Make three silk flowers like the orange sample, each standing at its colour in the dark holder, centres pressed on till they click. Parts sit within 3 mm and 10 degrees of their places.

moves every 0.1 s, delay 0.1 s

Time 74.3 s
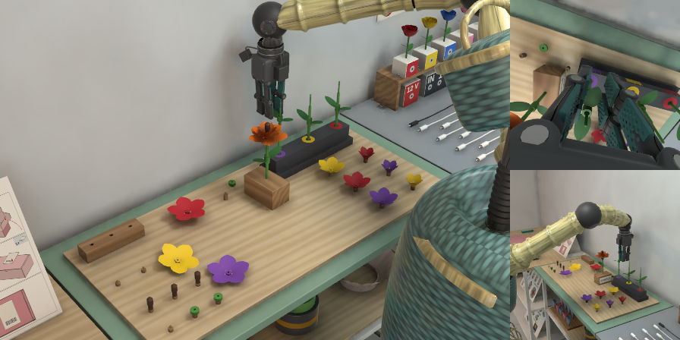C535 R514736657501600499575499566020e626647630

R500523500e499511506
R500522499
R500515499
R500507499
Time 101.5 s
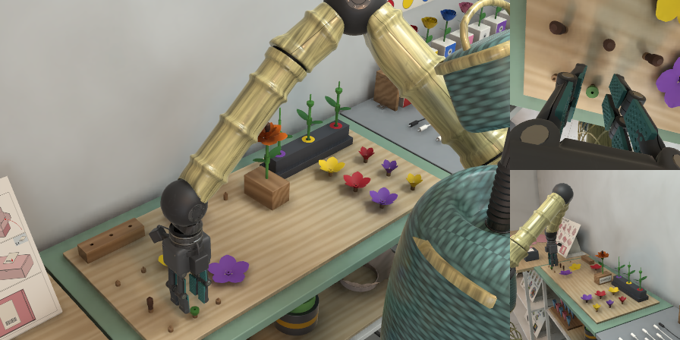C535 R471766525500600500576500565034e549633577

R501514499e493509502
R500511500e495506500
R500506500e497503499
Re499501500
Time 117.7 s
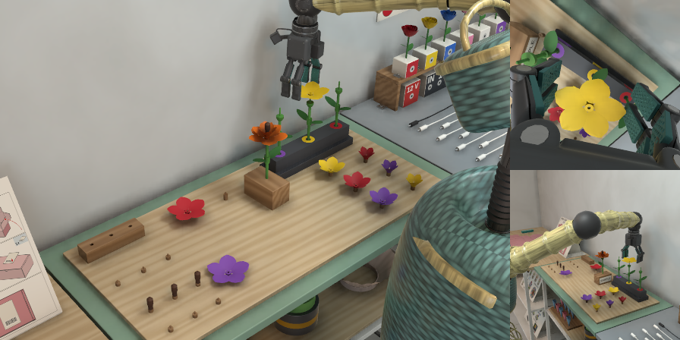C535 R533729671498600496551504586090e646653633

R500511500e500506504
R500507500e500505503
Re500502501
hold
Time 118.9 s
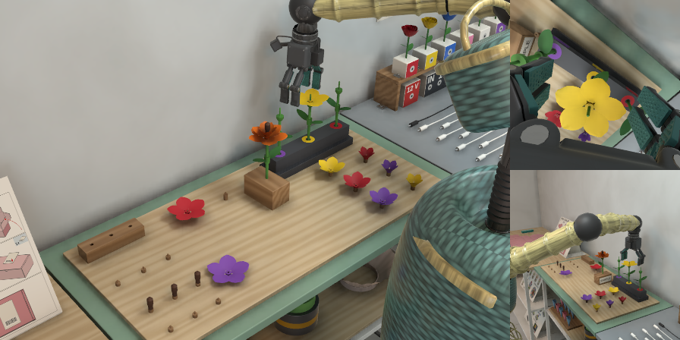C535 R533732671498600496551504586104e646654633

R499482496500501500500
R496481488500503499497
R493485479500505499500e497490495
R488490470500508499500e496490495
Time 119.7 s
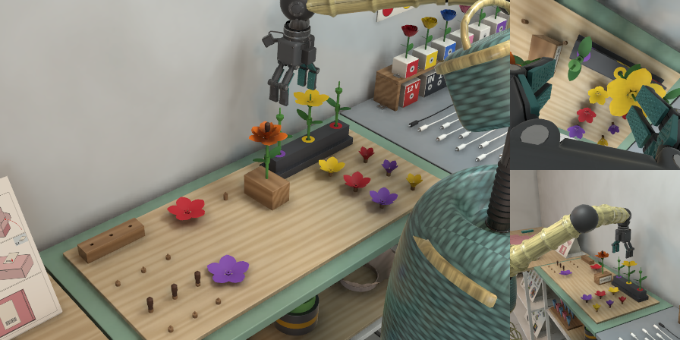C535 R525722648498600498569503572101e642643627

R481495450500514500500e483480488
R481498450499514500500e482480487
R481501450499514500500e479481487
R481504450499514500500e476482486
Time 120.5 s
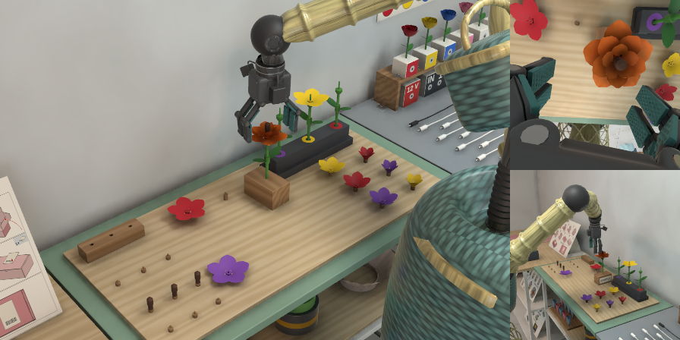C535 R509725607499600499592501539101e621625614

R484526457499514500500e465490484
R484530459500514500500e463492484
R484531459500513500500e461493483
R484532459500513500500e459495480
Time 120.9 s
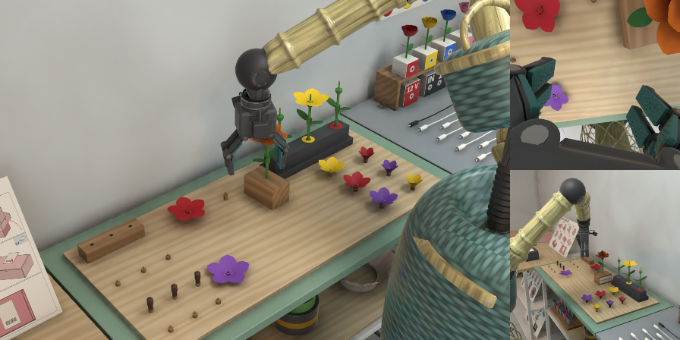C535 R502739586500600500599500515101e604621606

R485532460500514500500e458495478
R485532460499514500500e457496476
R484531460499514500500e456498474
R485531460500513500500e457500472
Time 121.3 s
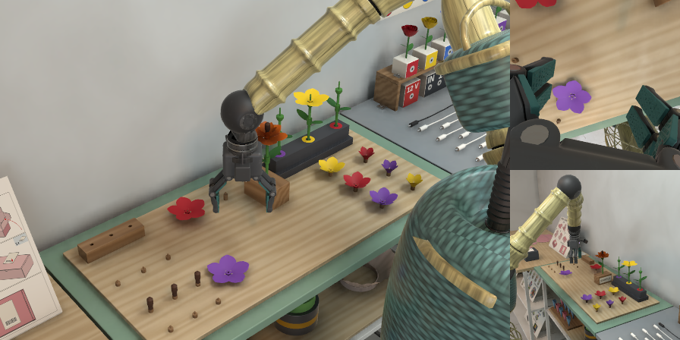C535 R496751571501600500600499496101e585619595

R486530462500512500500e458501471
R488528468500511501500e463503474
R491525476500508501500
R495521487499504500500
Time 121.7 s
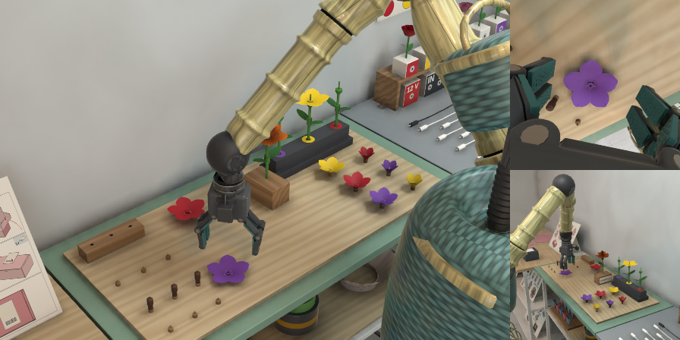C535 R490764556501600500598499479101e568621583

R497516495499502500500
R499509499
R500503499
hold
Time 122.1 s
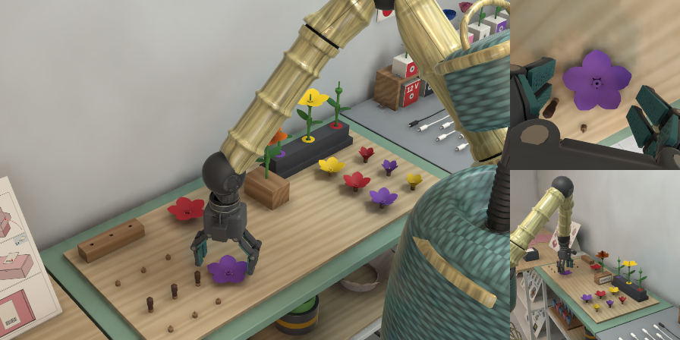C535 R489770553501600500597499476101e564622582

hold
hold
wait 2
R501500501
hold
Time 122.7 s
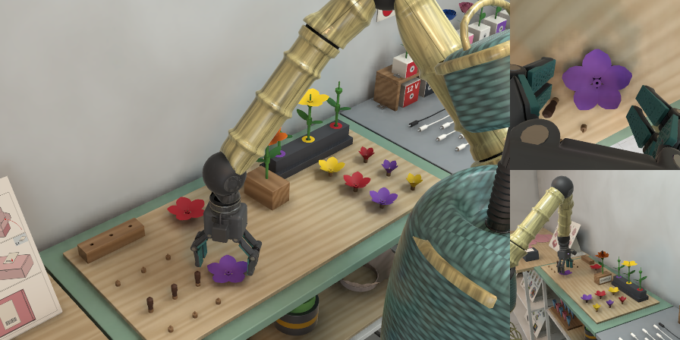C535 R490770554501600500597499476101e564622582

hold
hold
R500506499
R500511499
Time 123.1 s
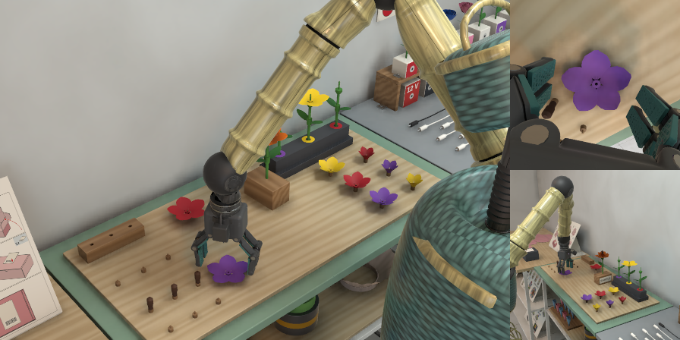C535 R490771554501600500597499476101e564623582

R499513499e492506499
R499510499e494505500
R500505500e497503500
Re499500500
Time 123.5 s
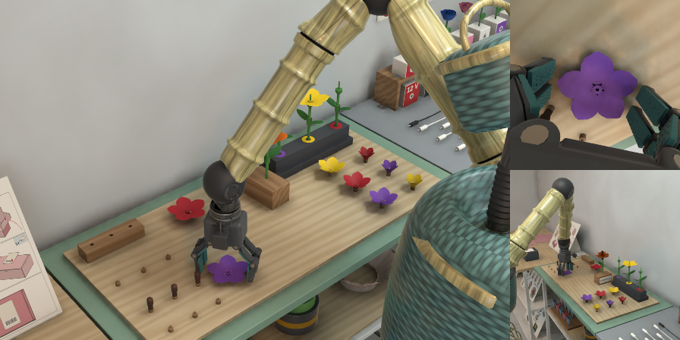C535 R489775553501600500597499476101e561625581

hold
R500500499500500500492
hold
hold
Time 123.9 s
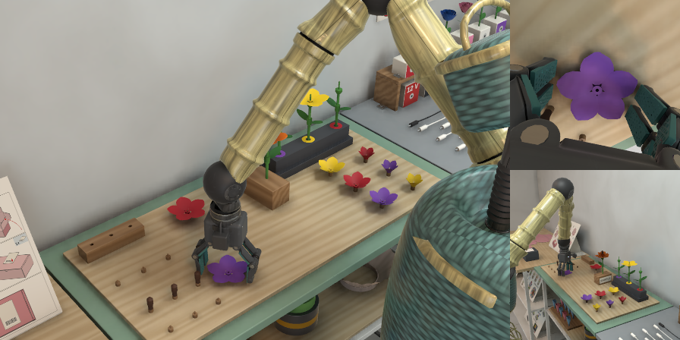C535 R489775553501600500597499476093e561625581

hold
R500500500500500500486
hold
hold
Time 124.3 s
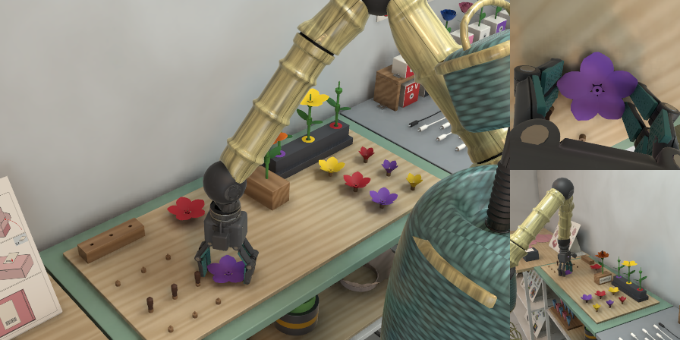C535 R489775553501600500597499476085e561625581

R500500500
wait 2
R501490501
R502480504e516491504
R504474512500501500500e523490510
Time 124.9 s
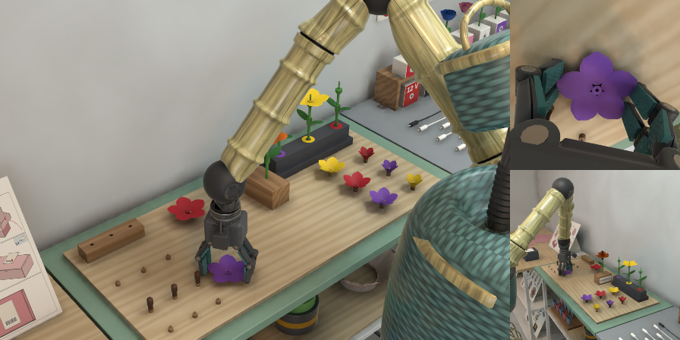C535 R490772554501600500597499476085e564623582

R506472521500502500500e528490514
R509469530500503500500e534490518
R511467536500504500500e539490519
R512465538500504500500e540491518
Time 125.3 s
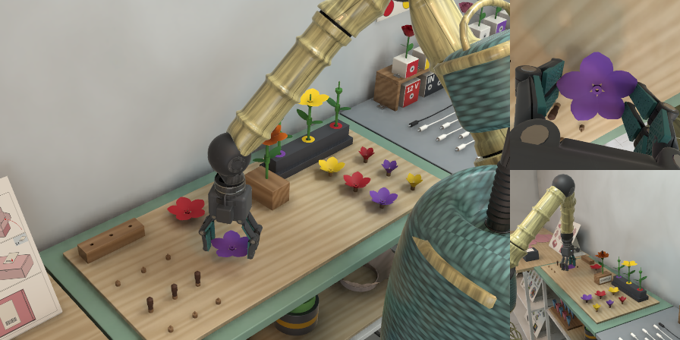C535 R493757566500600499596500472085e579618589

R512465539500504499500e539492515
R512464539501504499500e537492513
R511465538501504499500e536494512
R512465538500504500500
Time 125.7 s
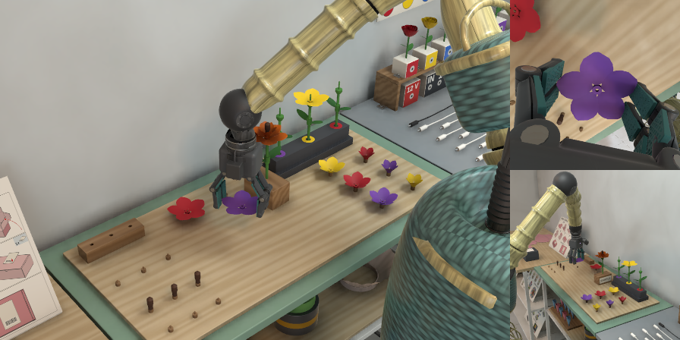C535 R498744581501600499594499467085e596615596

R512465539500504499500
R511464540501504499500e531496507
R511466539501504499500
R513470541500504500500
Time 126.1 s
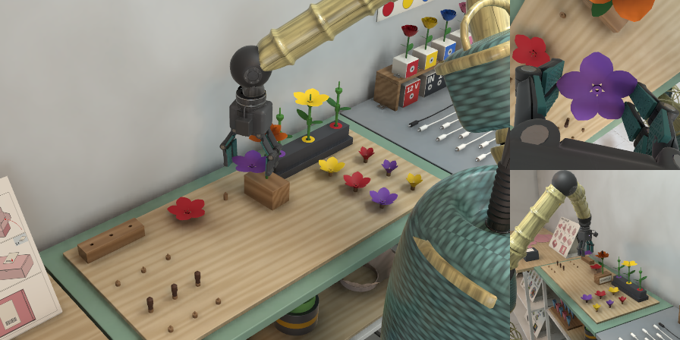C535 R503728598501600499592499461085e611614600

R514474544500504500500e525502509
R514480547501504499500e521506511
R514487549501504499500e517508511
R514495550500504500500e514510513
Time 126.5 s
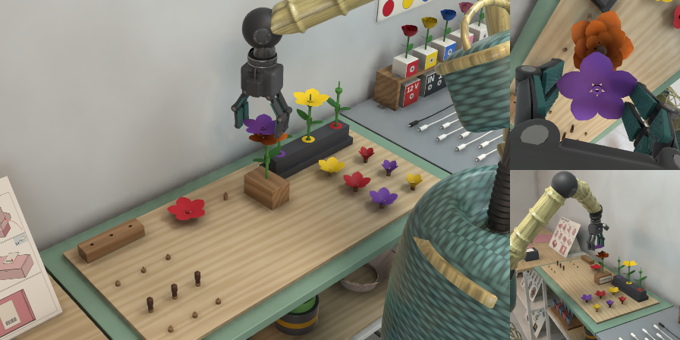C535 R510718618501600499590499456085e621616605

R515501550501504500500e512511514
R515505549501504500500e509512514
R514507545501503500500e507512513
R511508537501503499500e504511511
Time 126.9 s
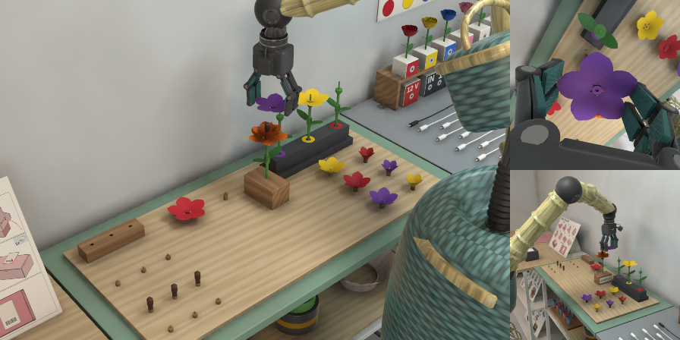C535 R516719640501600498587499450085e626622611

R508509528
R504512516501501500500
R502514506
R500509501
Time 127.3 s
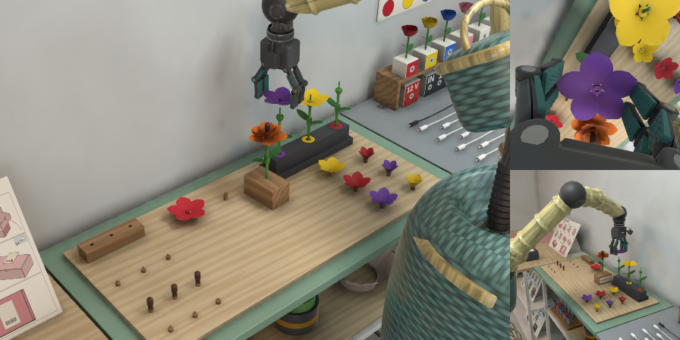C535 R519724650501600499586498448085e626625614

hold
R500500499
hold
hold
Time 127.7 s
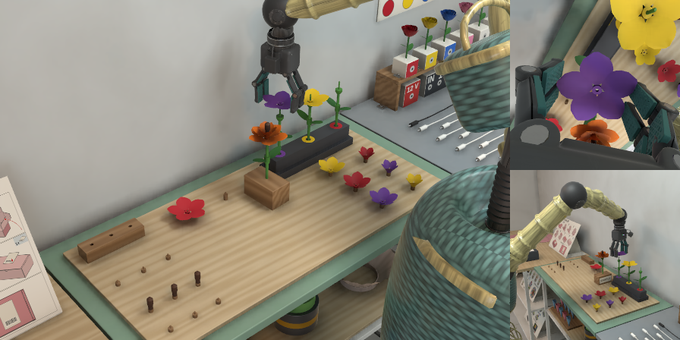C535 R519725650501600499586499448085e626625614

R499503499
R499505499
R500506499
R500506500
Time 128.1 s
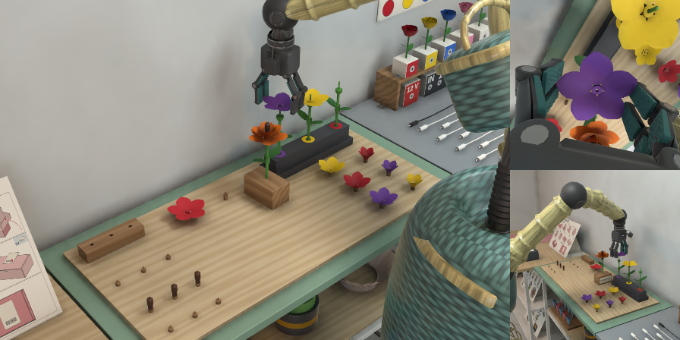C535 R519727650501600499586499448085e625625614

R500509500
R500510500e499505505
R500510499
R500509499
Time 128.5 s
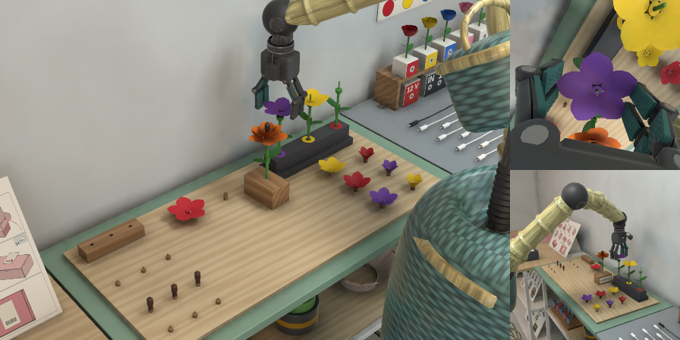C535 R519731650501600499586499448085e624627616

R500505499
hold
R500499500
R500500500
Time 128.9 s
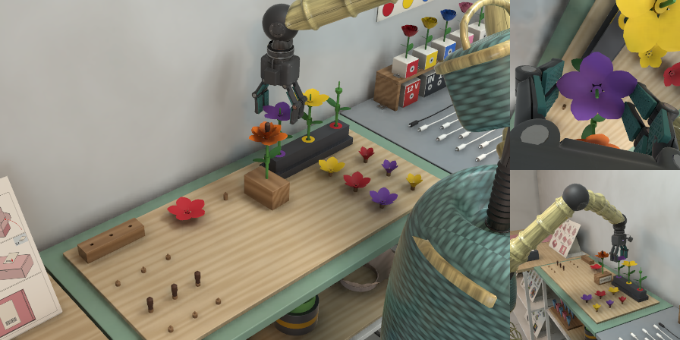C535 R519733650501600499586499448085e624627616

hold
R499500499500500500514
hold
R500499500
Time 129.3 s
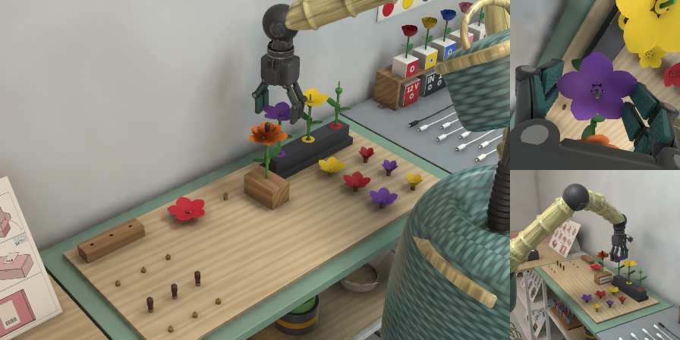C535 R519733650501600499586499448090e624627616

hold
R500498500
R499490499
R498482497500500500503
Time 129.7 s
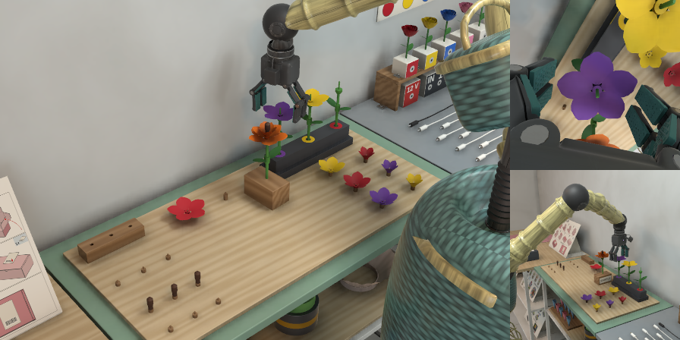C535 R519731650501600499586499448099e624627615

R492480492e498494494
R485482486e491495494
R476485479e483493491
R470487472e476492489
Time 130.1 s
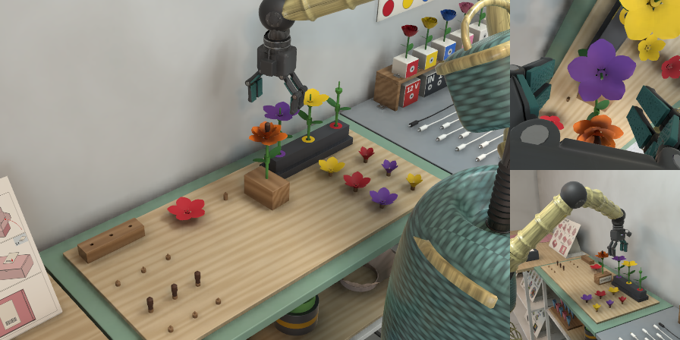C535 R513723645501600499586499448102e621624612

R465489467e471492487
R462492466e468493487
R462499466e466497488
R462507466e465500489
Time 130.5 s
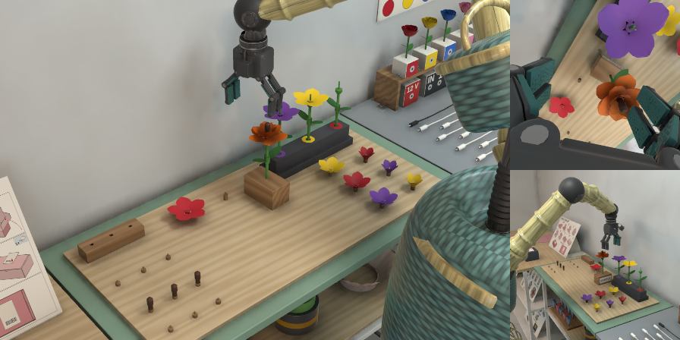C535 R499720632501600500586499448102e607621606

R464517468e464504491
R467525470e464507493
R470533473e465510495
R473537476e466513496
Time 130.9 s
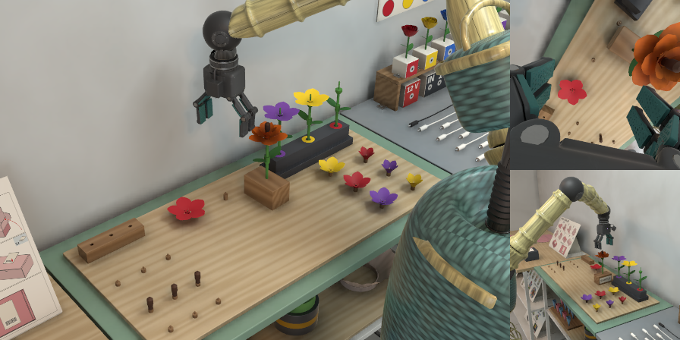C535 R483731617502600499586498448102e591623603

R475540478e467515497
R476542478e466517497
R477542479e467518496
R478542480e468519496
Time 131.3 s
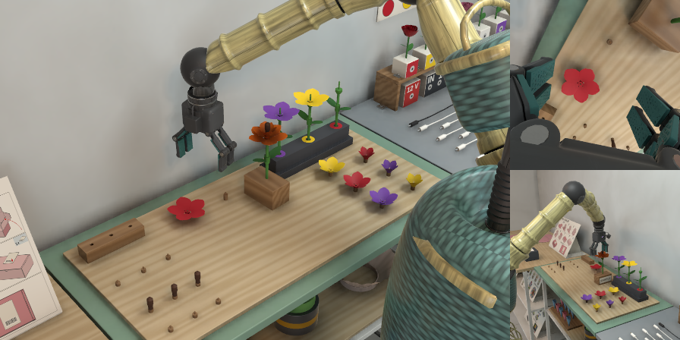C535 R472748608502600499586498448102e575631601

R481539483e471519497
R485534487
R492526493
R497518497
